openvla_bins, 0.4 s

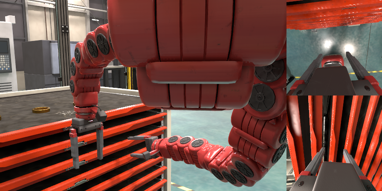R -48 220 1100, -74 11 67, 16 99 2, 62. L -171 201 798, 2 99 15, 66 -12 74, 80. Camera 380, -1 -99 -15

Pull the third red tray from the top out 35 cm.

96 132 157 127 130 128 198 128 128 128 128 128 128 255
